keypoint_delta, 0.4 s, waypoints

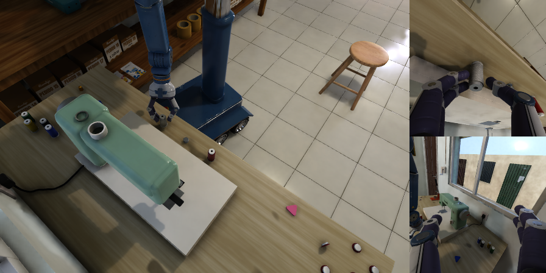R -471 352 838, 8 10 -99, -96 -27 -10, 126, tips 0 -75 146, 12 74 147, -12 74 147. L -136 766 581, -3 92 -39, 100 0 -7, 29, tips 0 23 145, 12 -23 146, -12 -23 146. Camera 813, 3 84 54, 100 -3 0

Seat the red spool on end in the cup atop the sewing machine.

R500500500 L502479498508501500491501501t500505500i500496500m500496500
